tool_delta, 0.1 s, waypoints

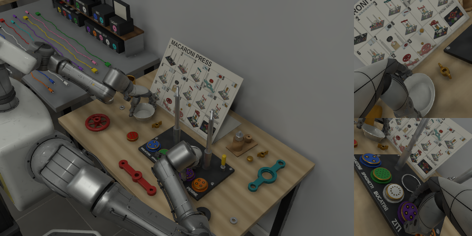R 56 1074 893, -2 100 0, 41 0 91, 45, tips 13 18 134, 26 79 136, 7 79 135, -11 46 60. L -133 1078 1242, 0 100 0, -83 0 -56, 94, tips 9 7 134, 25 -105 136, 6 -102 135, -11 -101 131. Base. Camera 1869, 1 67 74, 100 -2 0

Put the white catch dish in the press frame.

R506505465500500500509t499495500i500507500m500507500r500499502 L510504473500500501485t499486502i499509501m500504500r500500500 B500500500
